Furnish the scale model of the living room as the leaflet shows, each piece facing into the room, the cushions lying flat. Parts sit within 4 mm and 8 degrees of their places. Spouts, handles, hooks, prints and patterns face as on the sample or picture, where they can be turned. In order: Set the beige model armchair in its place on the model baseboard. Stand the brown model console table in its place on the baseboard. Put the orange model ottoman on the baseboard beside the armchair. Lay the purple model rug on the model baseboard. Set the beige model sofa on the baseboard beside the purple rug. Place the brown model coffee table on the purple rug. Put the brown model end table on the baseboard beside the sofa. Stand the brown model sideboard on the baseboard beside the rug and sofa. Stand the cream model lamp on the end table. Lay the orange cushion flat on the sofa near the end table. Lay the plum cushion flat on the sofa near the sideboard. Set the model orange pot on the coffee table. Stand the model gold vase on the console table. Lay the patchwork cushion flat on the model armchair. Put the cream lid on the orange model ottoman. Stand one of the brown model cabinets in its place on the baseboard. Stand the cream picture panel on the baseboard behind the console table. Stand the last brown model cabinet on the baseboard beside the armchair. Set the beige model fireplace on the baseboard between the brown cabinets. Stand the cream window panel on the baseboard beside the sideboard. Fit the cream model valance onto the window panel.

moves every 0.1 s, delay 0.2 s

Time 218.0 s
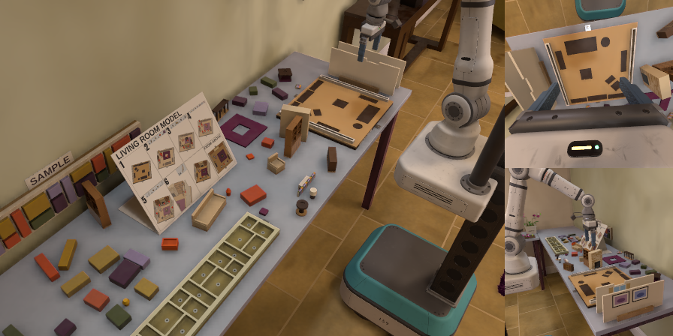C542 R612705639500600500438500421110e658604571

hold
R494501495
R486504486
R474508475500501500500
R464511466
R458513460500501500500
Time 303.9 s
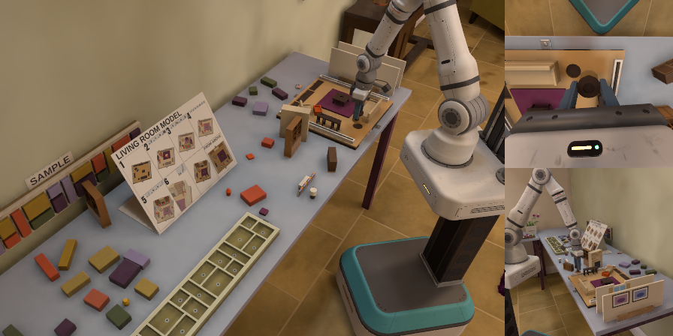C542 R607755610500600500450500414039e629612578

R501515503
R500506502501501500500
R500500501
R500499500
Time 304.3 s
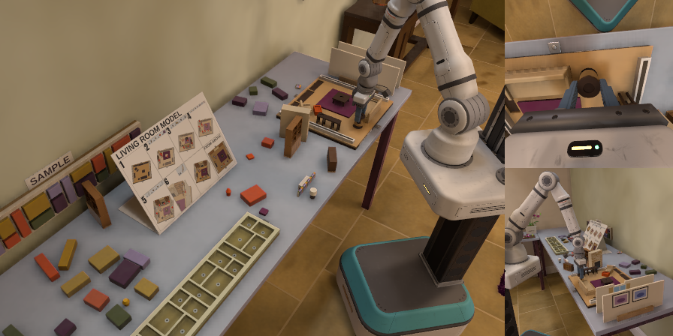C542 R610765617500600500444500417039e628620588

hold
hold
R500501500
R499503500
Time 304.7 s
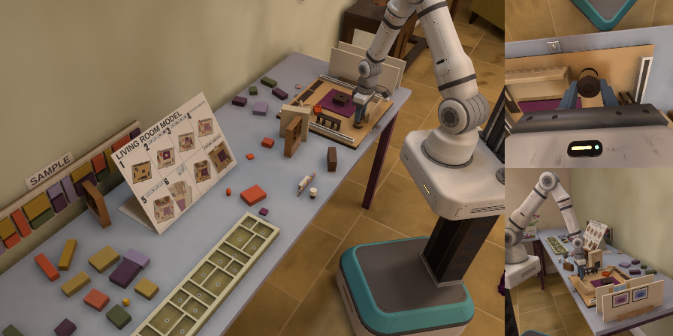C542 R610764617500600500443500418039e628619588

R499504500
R499505500
R500506499
R500506499
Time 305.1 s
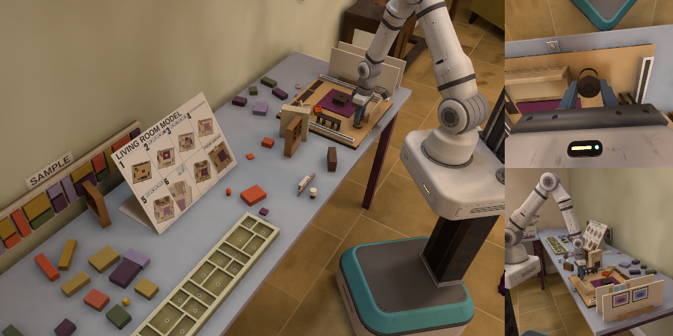C542 R610766617500600500443500418039e627621589

R500506500
R500504500
hold
hold
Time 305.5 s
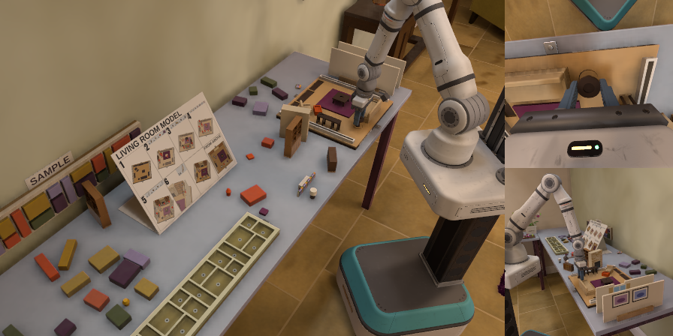C542 R610768617500600500443500418039e626622590

R500501500500500500513
hold
hold
R500500500
hold
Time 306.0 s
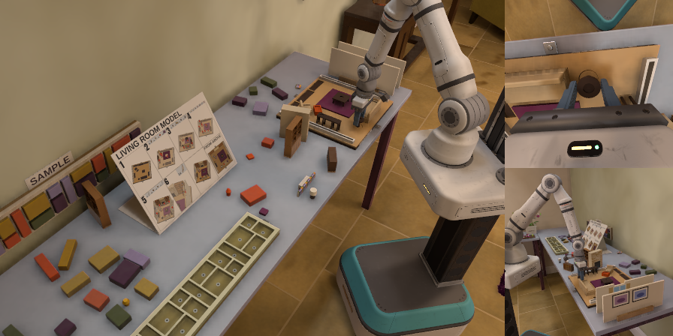C542 R610769617500600500443500418051e626623591

hold
R499488499
R497477496
R490469484500499500500
R483469472500497500500
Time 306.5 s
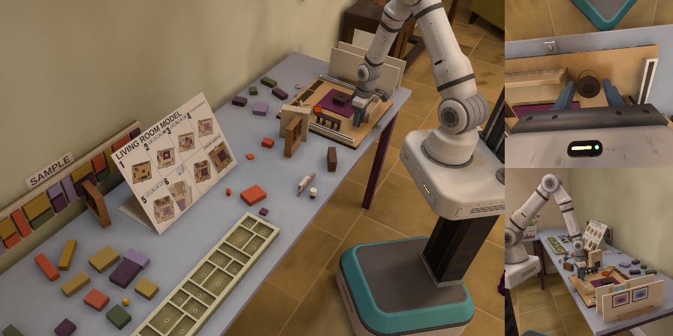C542 R610766617500600500443500418052e627619587

R481476468500487500500
R483485471500476500500
R485492476499469500500
R486495478499468500500
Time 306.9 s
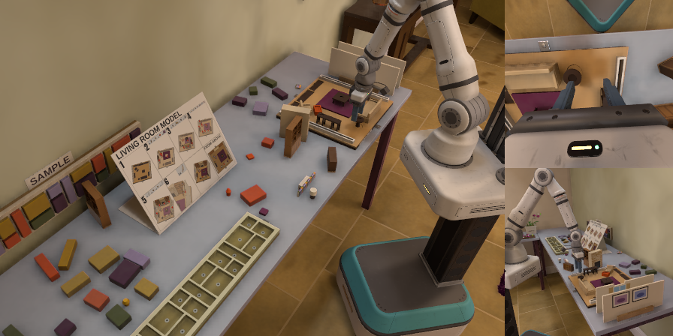C542 R604755607500600500449500414052e627612577

R487496479500468500500
R488497481500468501500
R489497482500468500500
R489498482499469500500
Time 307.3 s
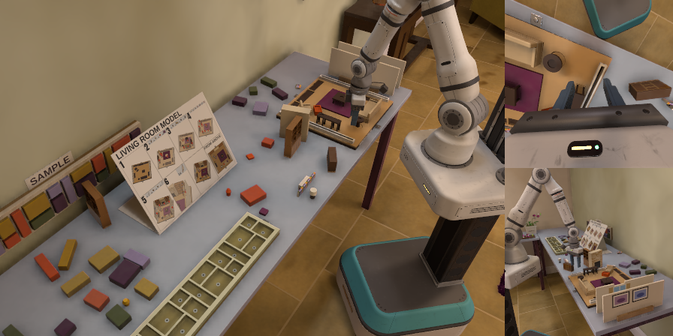C542 R599753598500600500492500400052e624610570

R489498482499469500500
R489499482500469500500
R489499482500469501500
R489499482500469501500
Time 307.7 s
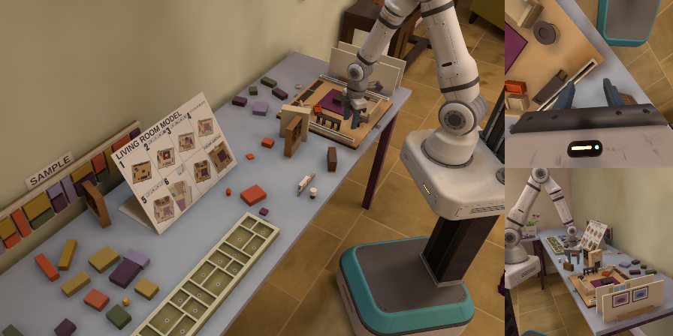C542 R594752590500600500536500407052e622609565

R489499482500469500500
R489500482500469500500
R488500480499468500500
R488501479499468500500
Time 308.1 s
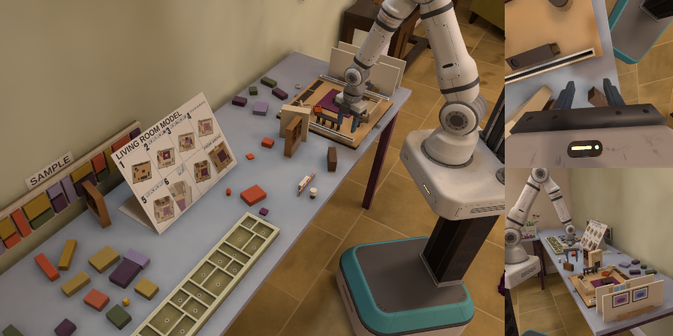C542 R589752582500600500576500435052e618608560

R486502478500469500500
R485504475500470500500
R482508470500478500500
R481513468500486500500
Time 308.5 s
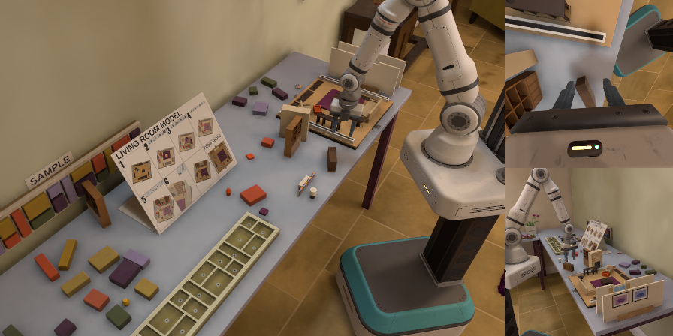C542 R583752573500600500597500475052e614608555

R484518475
R491519485
R497512494499500501500
hold
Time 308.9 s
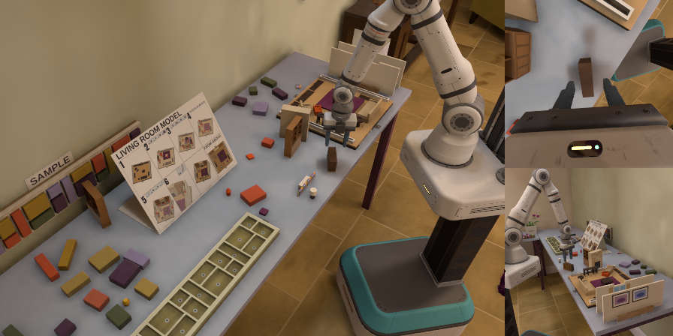C542 R577758562501600501600499493052e605613551

hold
R500500501
hold
R499504500
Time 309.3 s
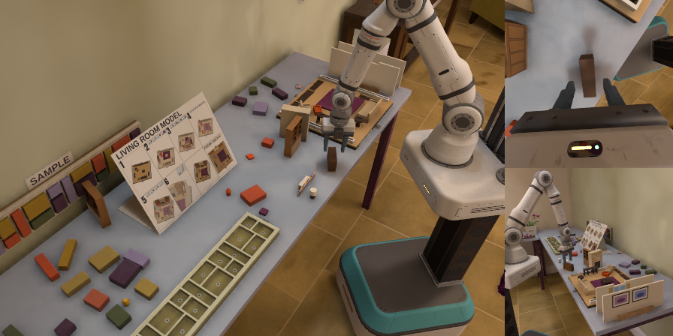C542 R576760561500600500600500493052e604614551

R499508499
R500515499
R500520499
R500520500
